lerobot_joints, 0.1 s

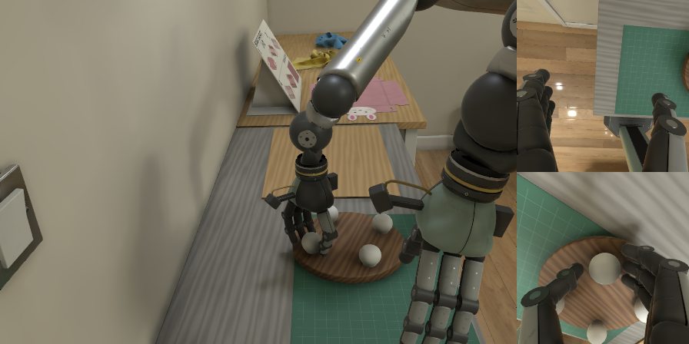R joints 105 -6 -139 68 -46 31 -136, 612 -2 50, 0 1 -100, 59 -80 0, 50, tips 0 -34 144, 23 32 146, 0 33 146, -23 32 146. L joints 141 65 -134 125 -72 6 -125, 485 346 221, 26 -1 -97, 0 -100 1, 126, tips 0 76 145, 23 -74 147, 0 -74 147, -23 -74 147. Torso joints 720. Base. Camera 599 802 617, 12 -88 -45, -99 -10 -7
{"right_j1.pos": 105.0, "right_j2.pos": -6.3, "right_j3.pos": -138.7, "right_j4.pos": 68.0, "right_j5.pos": -45.5, "right_j6.pos": 30.8, "right_j7.pos": -135.9, "right_grip.pos": 39, "right_thumb_x.pos": 0.0, "right_thumb_y.pos": -34.3, "right_thumb_z.pos": 144.5, "right_index_x.pos": 23.0, "right_index_y.pos": 31.9, "right_index_z.pos": 146.2, "right_middle_x.pos": 0.0, "right_middle_y.pos": 32.9, "right_middle_z.pos": 146.4, "right_ring_x.pos": -23.0, "right_ring_y.pos": 31.9, "right_ring_z.pos": 146.5, "left_j1.pos": 140.6, "left_j2.pos": 64.7, "left_j3.pos": -134.3, "left_j4.pos": 124.9, "left_j5.pos": -71.9, "left_j6.pos": 5.5, "left_j7.pos": -124.8, "left_grip.pos": 100, "left_thumb_x.pos": 0.0, "left_thumb_y.pos": 75.7, "left_thumb_z.pos": 144.9, "left_index_x.pos": 23.0, "left_index_y.pos": -74.0, "left_index_z.pos": 146.6, "left_middle_x.pos": 0.0, "left_middle_y.pos": -74.0, "left_middle_z.pos": 146.6, "left_ring_x.pos": -23.0, "left_ring_y.pos": -74.0, "left_ring_z.pos": 146.6, "t1.pos": 720.5, "forward.pos": 0.0, "left.pos": 0.0, "turn_left.pos": 0.0}

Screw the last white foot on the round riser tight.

{"right_j1.pos": 104.9, "right_j2.pos": -6.5, "right_j3.pos": -138.8, "right_j4.pos": 67.6, "right_j5.pos": -45.5, "right_j6.pos": 31.0, "right_j7.pos": -136.0, "right_grip.pos": 40, "right_thumb_x.pos": 0.0, "right_thumb_y.pos": -34.7, "right_thumb_z.pos": 144.5, "right_index_x.pos": 23.0, "right_index_y.pos": 32.2, "right_index_z.pos": 146.2, "right_middle_x.pos": 0.0, "right_middle_y.pos": 32.7, "right_middle_z.pos": 146.4, "right_ring_x.pos": -23.0, "right_ring_y.pos": 32.2, "right_ring_z.pos": 146.5, "left_j1.pos": 140.6, "left_j2.pos": 64.7, "left_j3.pos": -134.3, "left_j4.pos": 124.8, "left_j5.pos": -71.9, "left_j6.pos": 5.5, "left_j7.pos": -124.7, "left_grip.pos": 100, "left_thumb_x.pos": 0.0, "left_thumb_y.pos": 75.7, "left_thumb_z.pos": 144.9, "left_index_x.pos": 23.0, "left_index_y.pos": -74.0, "left_index_z.pos": 146.6, "left_middle_x.pos": 0.0, "left_middle_y.pos": -74.0, "left_middle_z.pos": 146.6, "left_ring_x.pos": -23.0, "left_ring_y.pos": -74.0, "left_ring_z.pos": 146.6, "t1.pos": 720.5, "forward.pos": -0.1, "left.pos": -0.1, "turn_left.pos": 0.0}
